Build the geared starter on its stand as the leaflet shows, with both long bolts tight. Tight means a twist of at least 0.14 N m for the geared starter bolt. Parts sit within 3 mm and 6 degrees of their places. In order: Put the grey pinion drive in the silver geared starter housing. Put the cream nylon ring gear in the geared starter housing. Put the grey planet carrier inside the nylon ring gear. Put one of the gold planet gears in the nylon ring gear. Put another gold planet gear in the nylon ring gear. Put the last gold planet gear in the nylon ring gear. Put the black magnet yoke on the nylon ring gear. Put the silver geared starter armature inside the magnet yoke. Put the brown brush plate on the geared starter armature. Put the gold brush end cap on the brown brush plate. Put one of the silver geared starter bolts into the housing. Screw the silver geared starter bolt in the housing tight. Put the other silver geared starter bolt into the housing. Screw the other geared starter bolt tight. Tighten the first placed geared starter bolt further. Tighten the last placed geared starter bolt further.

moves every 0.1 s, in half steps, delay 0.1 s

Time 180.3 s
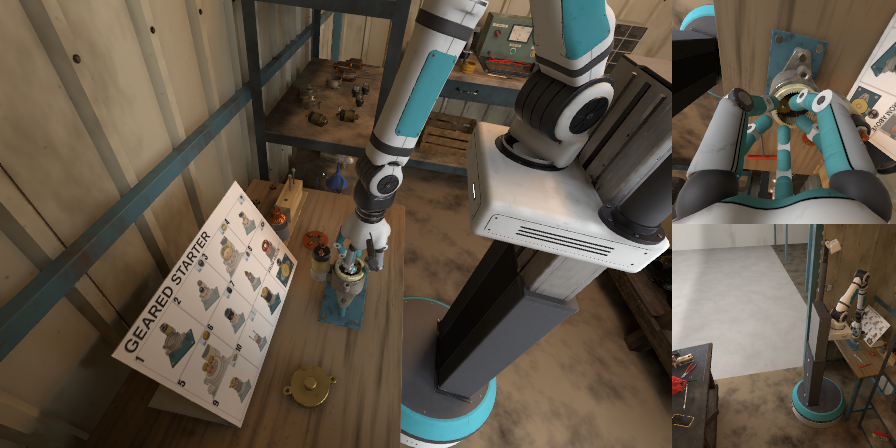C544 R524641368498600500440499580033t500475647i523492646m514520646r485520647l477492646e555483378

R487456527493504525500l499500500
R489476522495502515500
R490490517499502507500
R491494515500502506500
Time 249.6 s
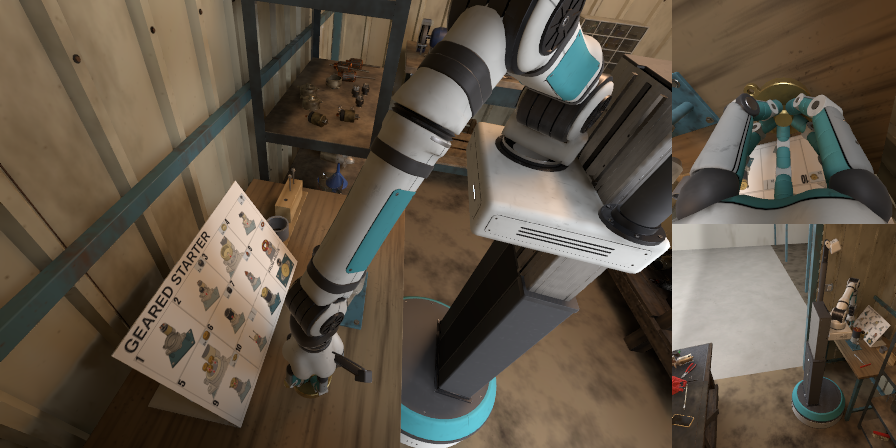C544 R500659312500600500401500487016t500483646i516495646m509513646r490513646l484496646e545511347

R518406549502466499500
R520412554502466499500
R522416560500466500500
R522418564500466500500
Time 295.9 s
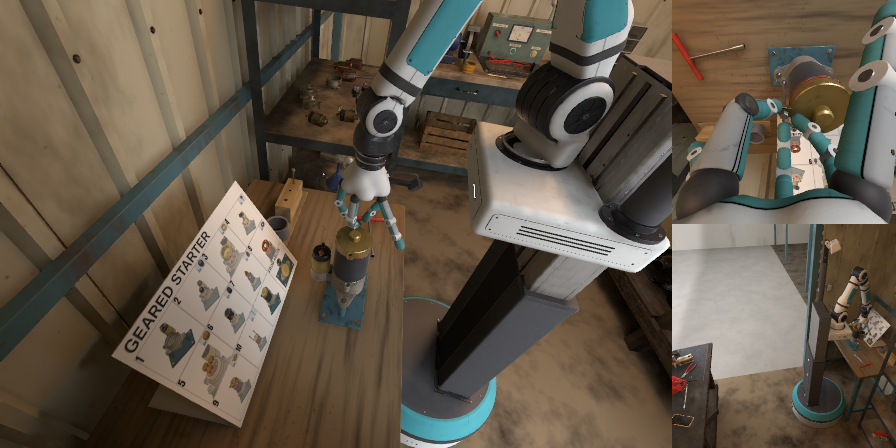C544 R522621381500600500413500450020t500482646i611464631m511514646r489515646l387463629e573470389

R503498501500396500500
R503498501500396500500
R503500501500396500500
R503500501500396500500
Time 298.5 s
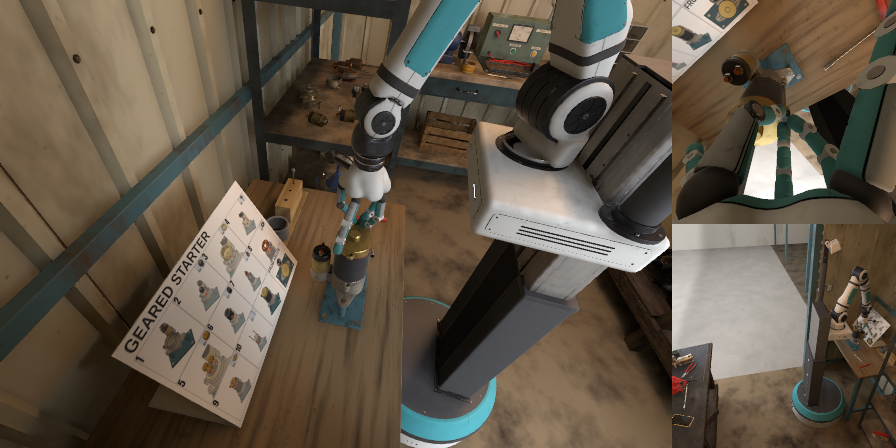C544 R522621381500600500599500489008t500490646i617462625m506510644r491512646l385462626e572471389

Rl501501501
hold
hold
R504502500500546500500
R504502500500588500500
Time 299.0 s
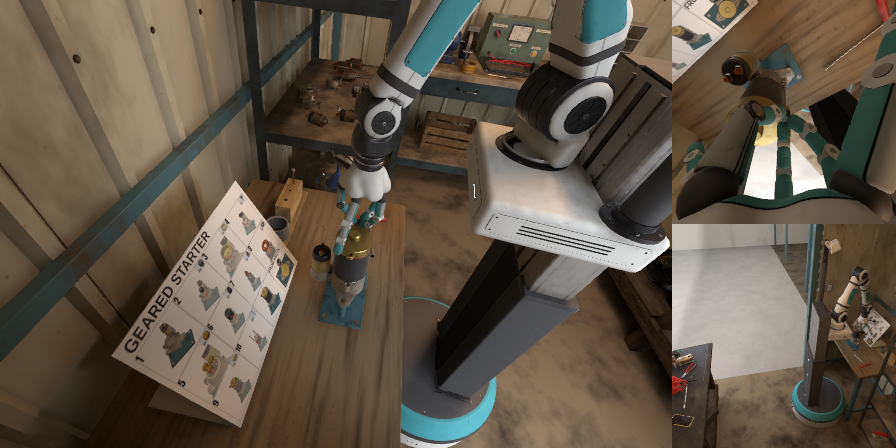C544 R522621381500600500599500485008t500490646i619461623m506510644r491512645l386463628e572471389

R505502502500604500500
R504502500500606500500
R503502501500608500500
R503502501500608500500
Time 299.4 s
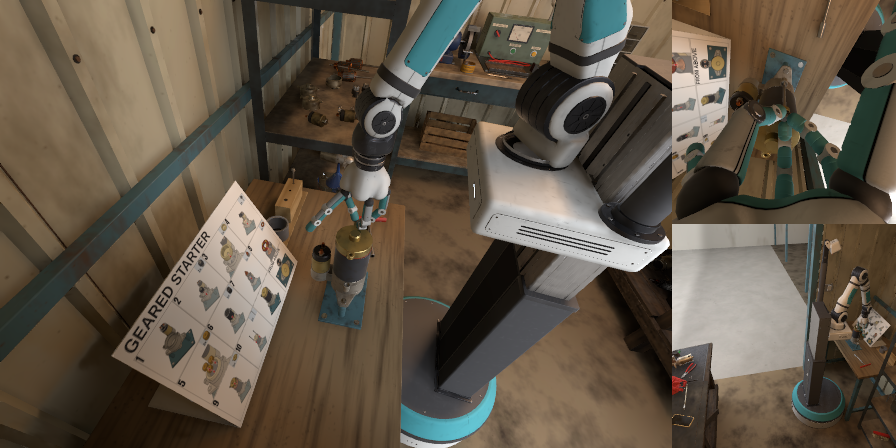C544 R522621381500600500562500421007t500491646i619461623m508508644r493512645l386463627e572471389

R502502499500608500500i499500501l502500501
R502502499500606500500r496498501
R500502500500606500500l502500501
R500502500500606500500r498501501
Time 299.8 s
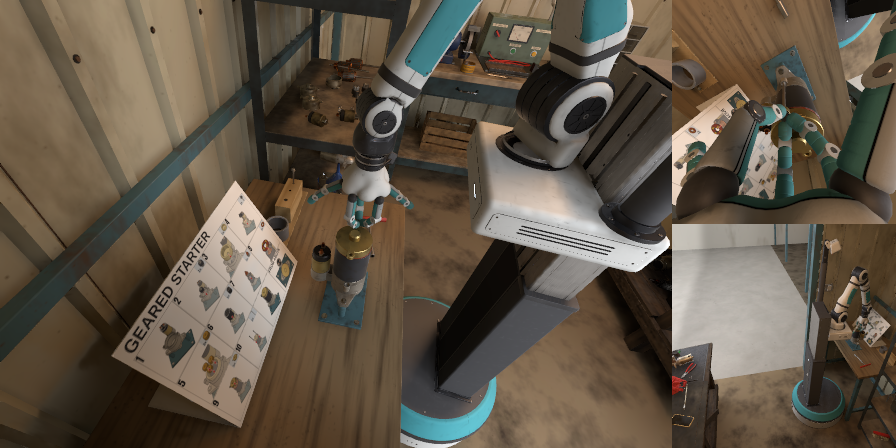C544 R522621381500600500488500401007t500491646i618461624m508508643r493512645l389464629e573471389

R500502500500606500500i499501501
R500502500500606500500m495496497
R498502501500608500500
R498502501500608500500
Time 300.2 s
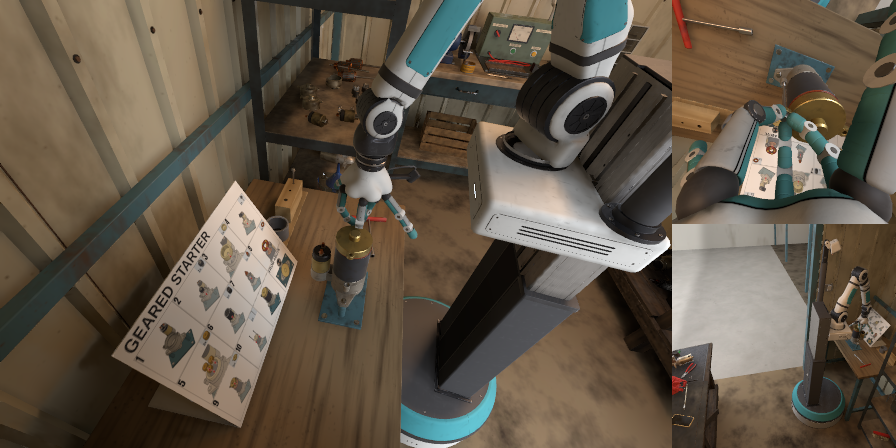C544 R523622381500600500416500446008t500491646i616462625m508508643r491513646l390464630e572471389

R498500501501606502500i498501502
R499500503501606502500
R499500503498606501500i498500502
R497500503498606501500i498500502
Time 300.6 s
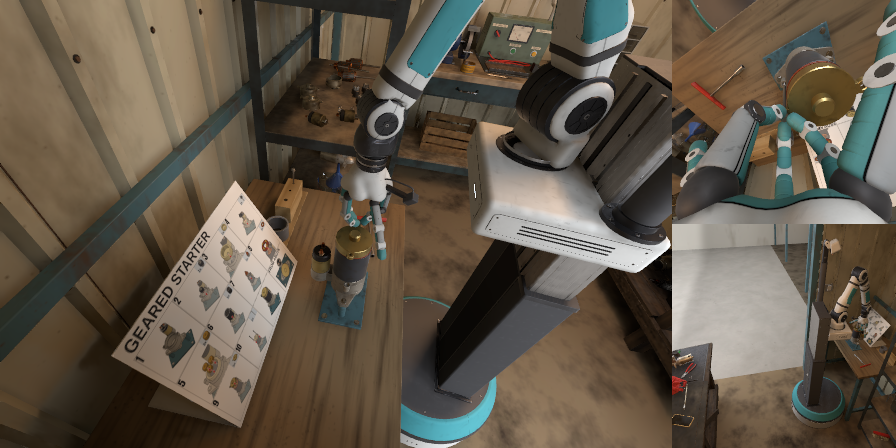C544 R523622380500600500401500511008t500491646i615463627m508508644r491513646l390464630e573471389

R497500503500608500500
R499500503500608500500i499500500
R500500504501606502500
R499500503501606502500i499500500
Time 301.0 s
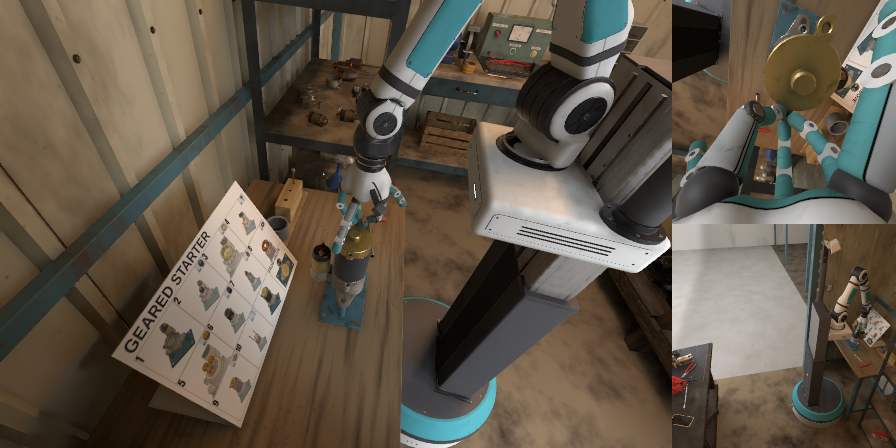C544 R523621380500600500437500578008t500491646i613463628m509507644r491513646l390464630e572471389

R496502502499606503500t500505497i499500501m491497496
R493502503499608503500m487498495
R490502502499608503500m485499495
R486502502501608502500t500506497m489495495
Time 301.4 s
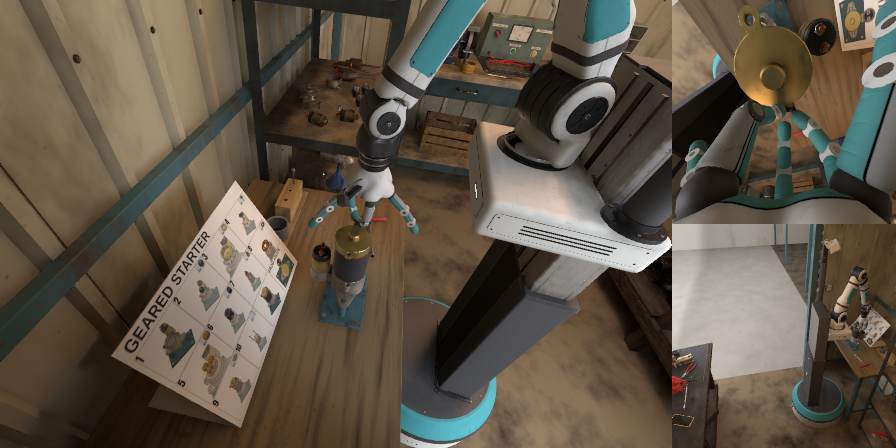C544 R524621381501600500510500600011t500490646i612463629m511510645r491513646l390464630e573470389

R482502503501608502500
R479500506502608504500t500503499
R480500510502608504500
R489502511502582504500
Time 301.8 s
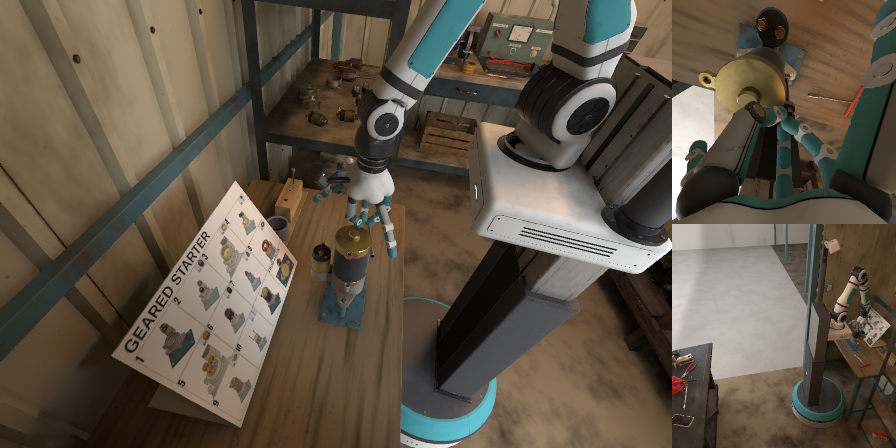C544 R523621379502600500577499564005t500492645i612463629m499506640r490514647l390464630e572471389

R494502511501540502500
hold
hold
Rm504499501
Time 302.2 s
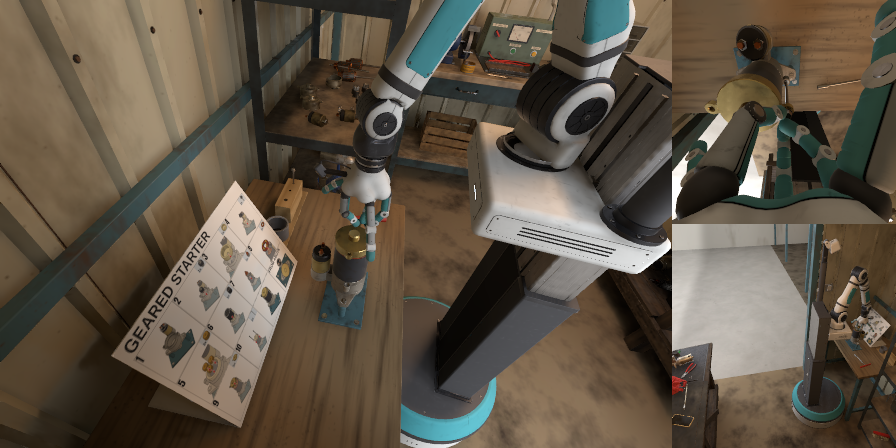C544 R522621379501600500591499542007t500492645i612463629m497506639r488515647l390464630e573471389

R498498512t500501499m503499500r501499499l499500500
R498496512t500500499m501500500r500499500l500499500
R499496509t500501500r500500499l501500500
Rt500500499m500502501r499501500
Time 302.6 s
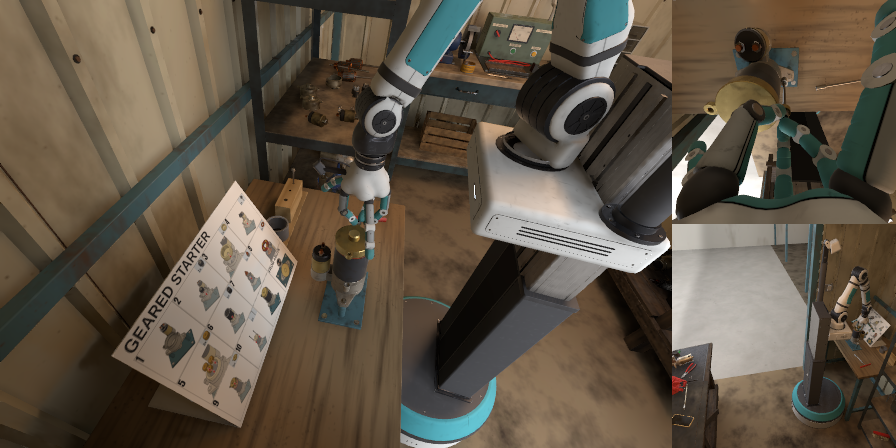C544 R522621381500600500591500542007t500490646i612463629m498506639r488515647l389463630e573470389

Rr499502500
Rt500499499m501503501r499502500
Rt500498499m502503500r499502500
Rm502504501
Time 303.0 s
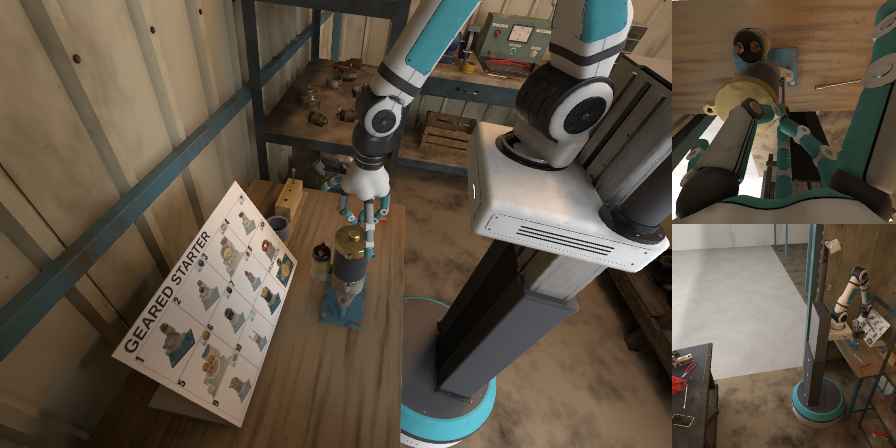C544 R522621381501600500591499541011t500488645i612463629m498507639r487517647l392464631e573470389

Rt500499500m502503501r500500501
Rr501499500
R503498501500494500500r501498500
R503500501500456500500
R501500502500418500500t500499500m502502502r501499500l497500498
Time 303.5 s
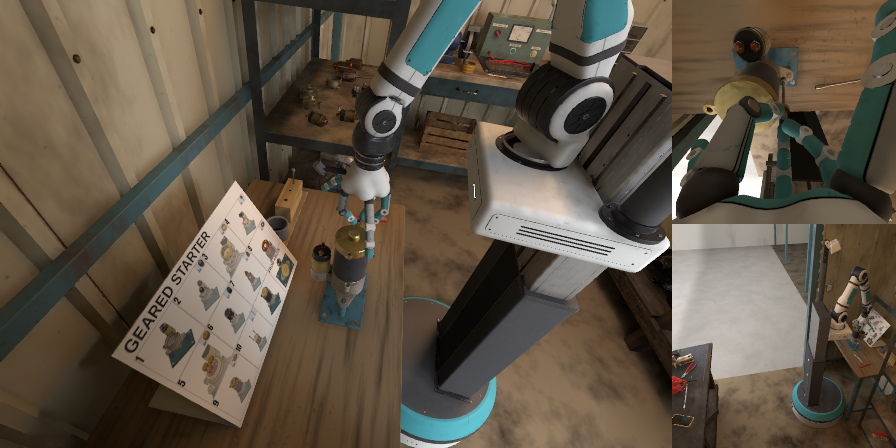C544 R522621381501600500590499543013t500487645i612463629m499510639r487517648l392464631e573470389

R501498502498400501500t500496501i501500500m505502504r501499500l498500500
R503498501498396501500t500496501m506503505r502499499l499500501
R503498501501396502500t500497501m507502504l499500500
R503498501501396502500m506502503r501499499l498499499
